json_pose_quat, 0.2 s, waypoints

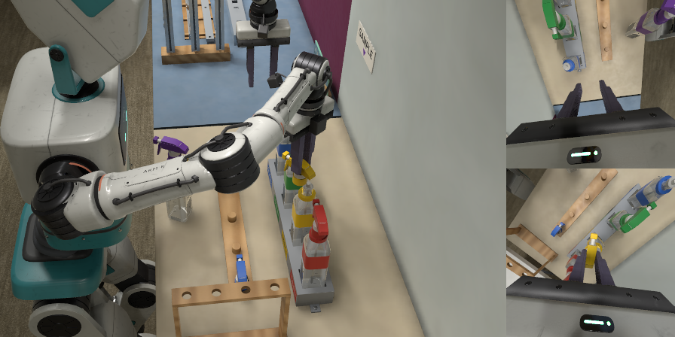R 526 -33 310, 0 1 -100, 80 60 0, 20. L 480 279 328, 0 0 -100, -100 1 0, 44. Base. Camera 268 -1012 1241, 11 72 -68, 99 -13 2
{"right": {"position": [0.526, -0.033, 0.310], "rotation": [0.002, -0.449, -0.893, -0.002], "gripper": 0.020}, "left": {"position": [0.480, 0.279, 0.328], "rotation": [0.002, -0.705, 0.709, -0.001], "gripper": 0.044}, "base": [0.000, 0.000, 0.000]}

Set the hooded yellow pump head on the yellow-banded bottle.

{"right": {"position": [0.528, -0.034, 0.305], "rotation": [0.000, -0.444, -0.896, 0.001], "gripper": 0.010}}
